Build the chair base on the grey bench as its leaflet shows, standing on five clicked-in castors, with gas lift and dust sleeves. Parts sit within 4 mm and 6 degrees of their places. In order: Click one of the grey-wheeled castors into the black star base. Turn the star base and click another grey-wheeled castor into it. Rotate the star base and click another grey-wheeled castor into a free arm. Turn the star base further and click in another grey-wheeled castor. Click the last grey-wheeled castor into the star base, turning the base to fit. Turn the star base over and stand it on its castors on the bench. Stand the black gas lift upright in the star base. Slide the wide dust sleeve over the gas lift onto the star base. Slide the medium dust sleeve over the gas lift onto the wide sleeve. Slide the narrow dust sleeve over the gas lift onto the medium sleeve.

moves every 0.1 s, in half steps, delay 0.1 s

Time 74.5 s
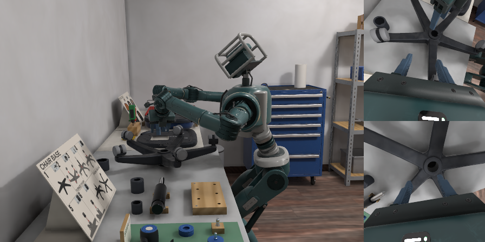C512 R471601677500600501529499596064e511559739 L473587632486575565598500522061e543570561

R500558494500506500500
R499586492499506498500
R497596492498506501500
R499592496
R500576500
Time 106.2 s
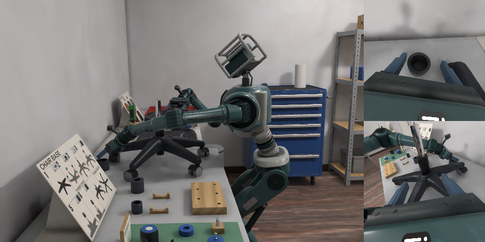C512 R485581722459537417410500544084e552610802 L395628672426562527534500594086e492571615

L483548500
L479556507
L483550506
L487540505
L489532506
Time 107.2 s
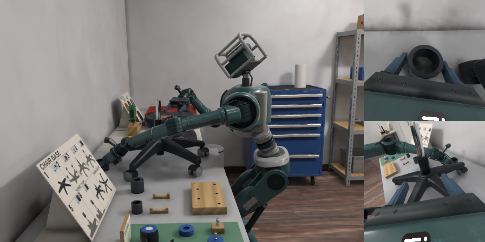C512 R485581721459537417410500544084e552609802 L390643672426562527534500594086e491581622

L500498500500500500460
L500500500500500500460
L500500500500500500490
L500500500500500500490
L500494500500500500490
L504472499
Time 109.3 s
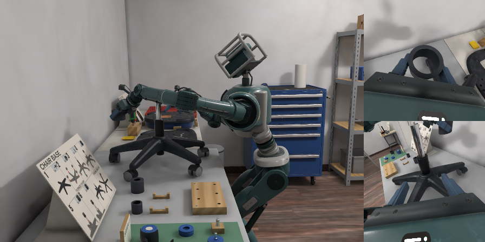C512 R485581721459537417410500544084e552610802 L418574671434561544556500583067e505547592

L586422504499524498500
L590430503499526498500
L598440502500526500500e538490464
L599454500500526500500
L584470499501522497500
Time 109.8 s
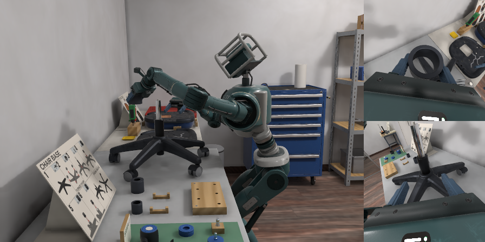C512 R485581721459537417410500544084e552610802 L441555672445562557572501569067e514544583

L563484499501518497500
L534496501
L511500501500504500500
hold
hold
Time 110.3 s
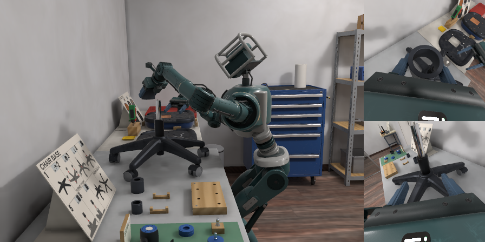C512 R485581721459537417410500544084e552610802 L455551672453562563581500559067e519545578

L500500500
hold
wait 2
L512500521
L523498543
L533498560
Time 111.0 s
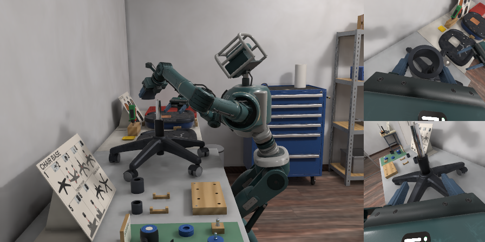C512 R485581721459538417410500544084e552610802 L456551673453562563580500559067e519544579

L537500564
L539504565e487470530
L535510560
L522534539
L510560518
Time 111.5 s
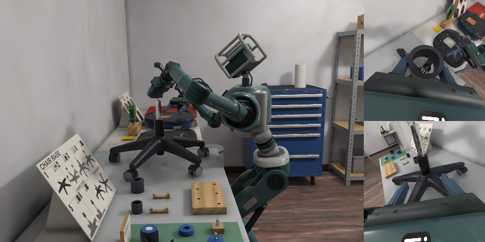C512 R485581721459537417410500544084e552610802 L465551689453562563580500560067e515538586

L501574504
L500576500
L500576500e497524491
L499574498e497522492
L500562500e496518495
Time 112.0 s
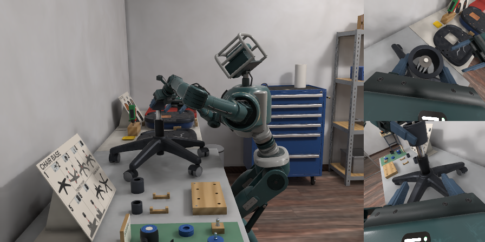C512 R485581721459537417410500544084e552610802 L466569691453562563580500559067e513543585

L500552500
L500544500
L500540500
L500544500
L499552498
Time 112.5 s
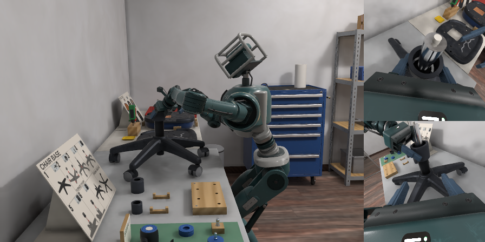C512 R485581721459537417410500544084e552610802 L466583691453562563580500559067e512548584

L500560500
L500564500e492524501
L500560500e492522503
L500550500e493520504
L500534500
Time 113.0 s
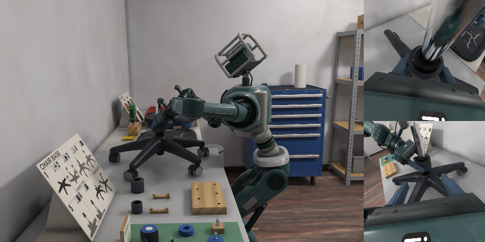C512 R485581721459537417410500544084e552610802 L466598691453562563580500559067e510554584

L500520500
L500512500
L500504500500500500520
L500502500
hold
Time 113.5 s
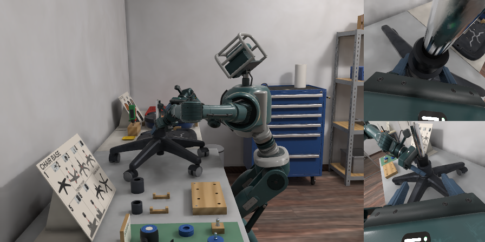C512 R485581721459537417410500544084e552610802 L466603691453562563580500559073e509557584

hold
L501498497
L512486481
L527472461
L542458443
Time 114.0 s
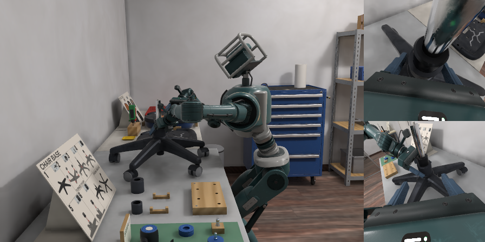C512 R485581722459537417410500544084e552610802 L467602690453562563580500559087e510557583

L547452433500500500492
L536456420500494500500
L520466411499488498500
L493490401497476497500
L474508393496466495500
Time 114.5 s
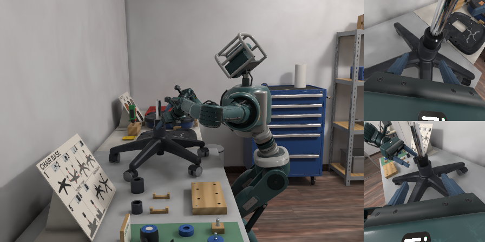C512 R485581721459537417410500544084e552610802 L476592671451562562578500563079e530559567

L466524387498460494500
L467528385498458494500
L466528387496456495500
L462526390496456495500
L462524390496458495500
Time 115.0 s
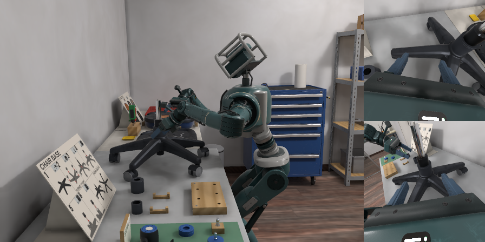C512 R485581721459537417410500544084e552610802 L469597643436565541552498585079e547567560

L462524388498458494500
Re499500498 L462526390498458494500e524516496
L463534392496460495500
L462546403497464497500
L465566417499468496500
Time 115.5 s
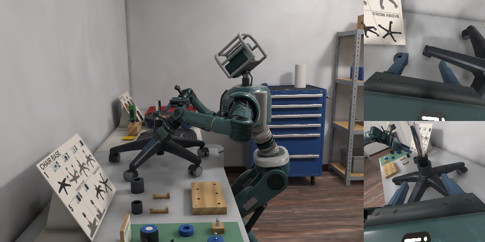C512 R485581721459538417410500544084e552610802 L459604614429569514518499598079e555571558

L469582441499478498500
L474590462497486499500
L482580483
L488558496
L494530502
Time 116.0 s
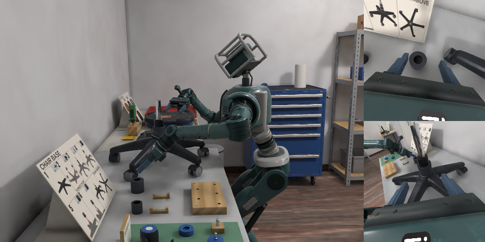C512 R485581721459538417410500544084e552610802 L452624600429571500500500600079e551570559

L499510503
hold
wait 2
L504504486
L504514475
L495532479
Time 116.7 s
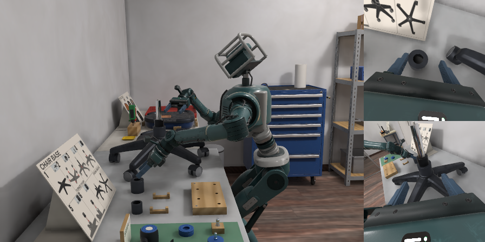C512 R485581721459537417410500544084e552610802 L451628600429571500500500600079e550570559

L481548494
L477554500
L481550500
L487540500
L488532502
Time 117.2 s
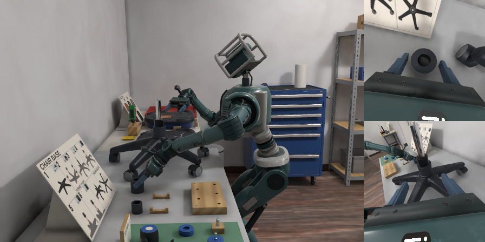C512 R485581721459538417410500544084e552610802 L448639597429571500500500600079e545569561

L494518502
L498506501
hold
L500500500500500500460
L500500500500500500460
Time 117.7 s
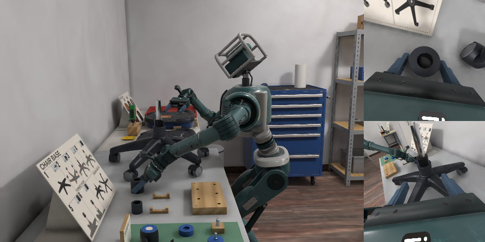C512 R485581721459537417410500544084e552610802 L446643597429571500500500600079e541569562

L500500500500500500460
L500500500500500500460
L500500500500500500460
L500500500500500500490
L500496500500500500490
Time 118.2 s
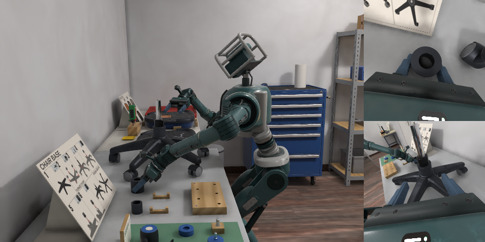C512 R485581721459537417410500544084e552610802 L446643597429571500500500600056e541569562

L504472501500500500490
L508444499
L515416499500502500500
L517398500500504500500
L517390500500504500500
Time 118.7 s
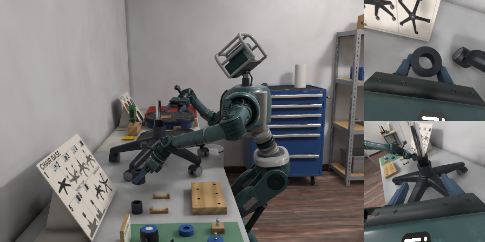C512 R485581721459537417410500544084e552610802 L448630597429571500501500600056e547569560

L516390503500504500500
L516392509500504500500
L517394519500506500500
L515396533500508500500
L516400545500510500500
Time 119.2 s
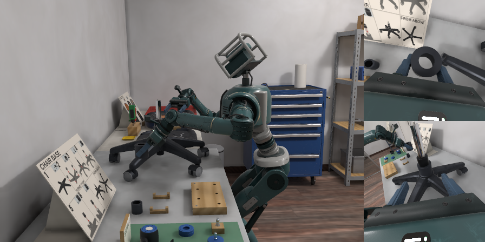C512 R485581721459537417410500544084e552610801 L453602600429571504505500600056e555570558

L513406563500512500500
L513414574500514500500
L511422581500516500500
L510428585500516500500
L510430590502516499500
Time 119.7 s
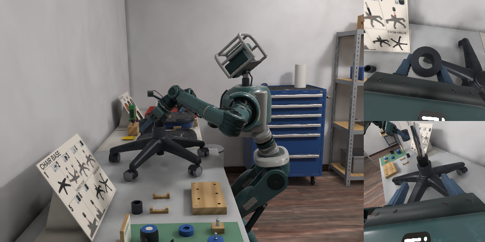C512 R485581721459537417410500544084e552610801 L456579618430571512517500598056e546565560

L512430591502516499500e443454526
L512428591500516500500e445448530
L512430591500516500500e445442538
L513436595500518500500
L517444598500518500500
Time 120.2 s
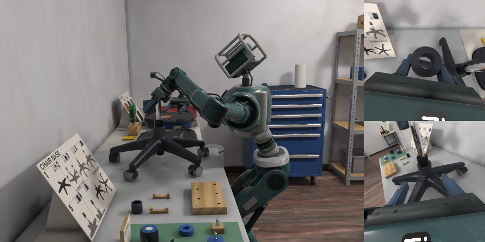C512 R485581721459538417410500544084e552610802 L459561641433571522531500595056e531553568

L522454600500520500500
L524464600500520500500
L520476584503518501500
L514486561503514501500
L508494531
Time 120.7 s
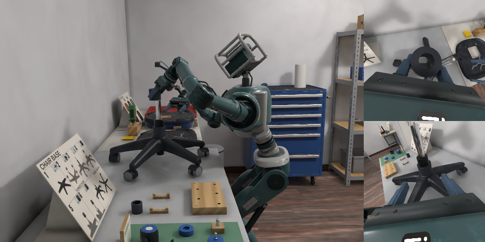C512 R485581722459537417410500544084e552610802 L464552665437571533546500589056e519542580

L503498509500502500500e499490504
hold
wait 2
L500500500
hold
hold
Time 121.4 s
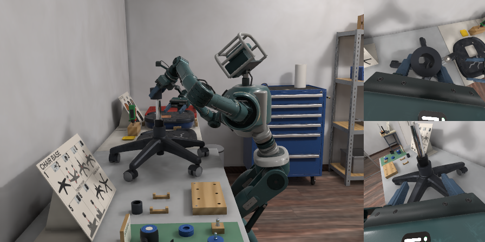C512 R485581721459537417410500544084e552610801 L465551667438571534548500588056e518540581

L500500525
L500502551
L503502571
L504502573
L504502573
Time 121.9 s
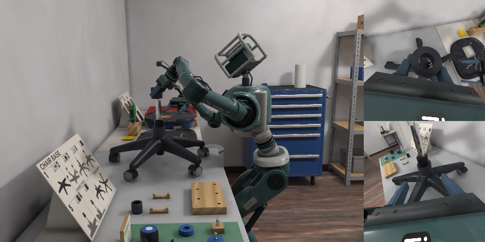C512 R485581721459538417410500544084e552610802 L465551678438571534548500588056e514537588

L502506567e478476552
L500512544
L501518521
L502526506
L501530502
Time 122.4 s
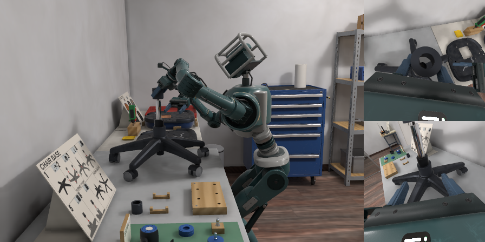C512 R485581721459538417410500544084e552610802 L465554689438571534548500588056e508532598

L500534500
L500542500
L499554498
L500566500
L500570500e493524492
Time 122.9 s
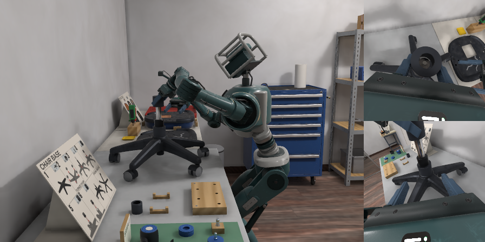C512 R485581721459537417410500544084e552610802 L465566689438571534548500588056e507537597

L500572500e492524494
L500574500e490528495
L500572500e489528498
L500562500
L500548500
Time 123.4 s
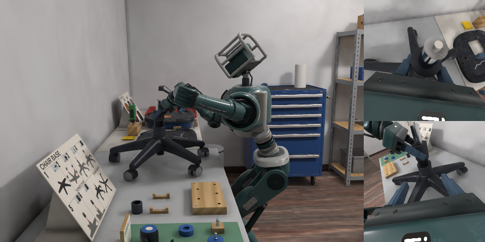C512 R485581721459537417410500544084e552610801 L465584689438571534548500588056e504543596

L500534500
L500522500
L500512500
L500506500500500500522
hold
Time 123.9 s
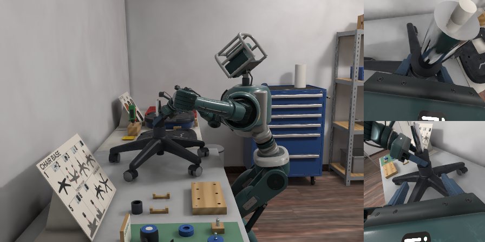C512 R485581721459537417410500544084e552610801 L465590689438571534548500588056e503547596

hold
hold
hold
hold
L504496499
L521484488
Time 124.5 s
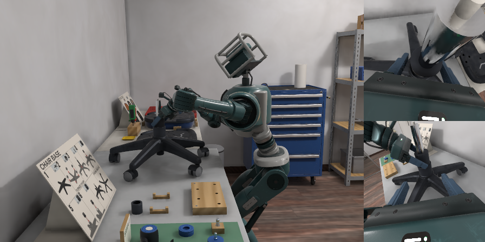C512 R485581721459537417410500544084e552610802 L465591689438571534548500588078e503548596

L543470477
L562458464
L567452456500500500486e543474458
L547450440500492500500
L516454423499484498500
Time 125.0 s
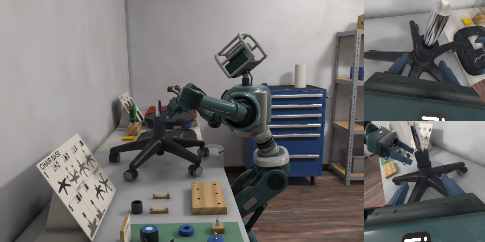C512 R485581721459537417410500544084e552610801 L478582681437570534547500588073e509544589

L483478407499476498500
L462504397499472498500
L458520390499470498500
L461524386499470498500
L469526386500470500500
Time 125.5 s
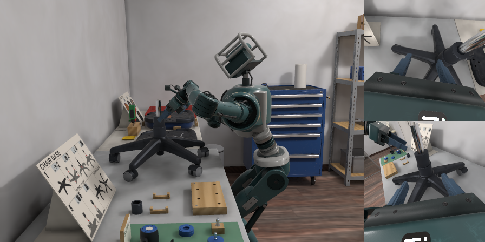C512 R485581721459537417410500544084e552610802 L473580656433571519526499596064e522550574

L476530386500470500500
L484532387500470500500
L491534387499468498500
L497536387499468498500
L503538385499468498500
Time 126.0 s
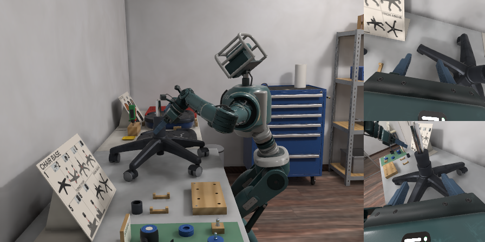C512 R485581721459537417410500544084e552610802 L468588626431572500500499600064e540563562

L503538385500466500500
L499534386498466501500e562532489
L489532388497468499500e549528494
L481528388499468498500e533520497
L477526390500468500500e523510499
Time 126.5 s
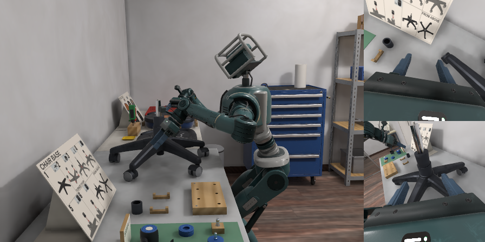C512 R485581721459537417410500544084e551611802 L467597597434572480471500596064e557571558

L478528387500466500500e518506498
L478530387499468498500e510502499
L476532388499468498500e502500499
L476546398500472500500e494502502
L476562411500476500500
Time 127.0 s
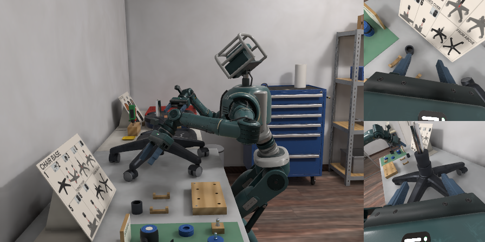C512 R485581721459537417410500544084e552611802 L462606568443573462445500583064e561573558

L479580431500482500500
L482592453500488500500
L485584475
L490564489
L495534498
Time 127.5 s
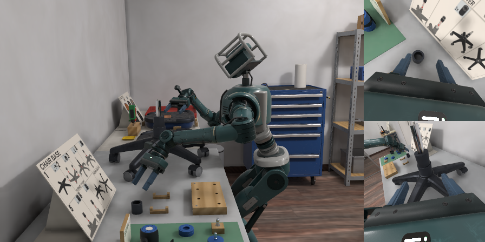C512 R485581721459538417410500544084e552610802 L457626554448573456435500576064e557572558

hold
hold
hold
hold
L505502484
L506510468
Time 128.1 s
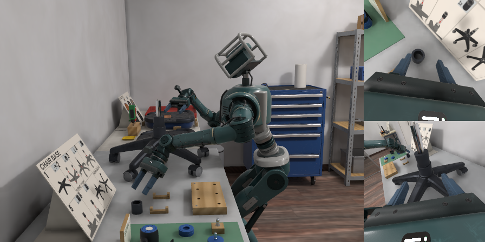C512 R485581721459537417410500544084e552610802 L457628554448573456435500576064e556571558

L498532465
L485550475
L482554485
L485548488
L489542491
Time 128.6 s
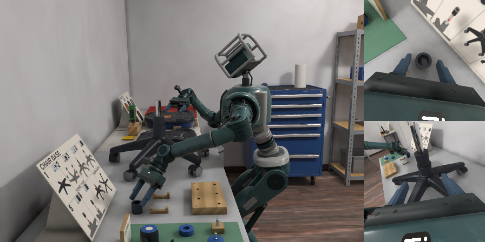C512 R485581721459538417410500544084e552610802 L455638547448573456435500576064e553571559

L490534495
L495520498
L499506498
hold
L500500500500500500460
L500500500500500500460
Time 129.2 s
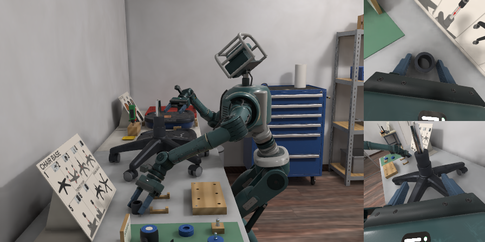C512 R485581721459537417410500544084e552610802 L453644545448573456435500576064e548570560

L500500500500500500460
L500500500500500500460
L500500500500500500460
L500500500500500500490
L501496502500500500490
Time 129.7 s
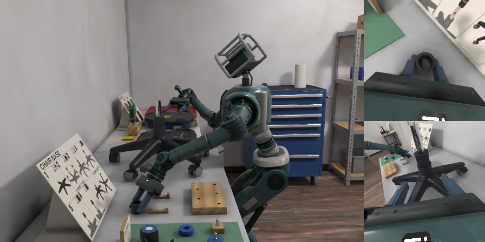C512 R485581721459537417410500544084e552610802 L453644545448573456435500576041e548570560

L503472503500502500490
L506442506500504500500
L511414509500506500500
L512396511500508500500
L513388513500508500500
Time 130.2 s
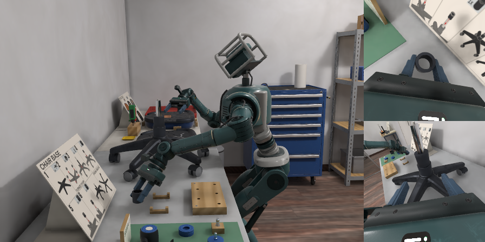C512 R485581721459537417410500544084e552610801 L455631547446573458438500578041e554571558

L513388514499508498500
L512392523500510500500
L510396535500512500500
L509402550500516500500e498504501
L508410565500520500500e490504501
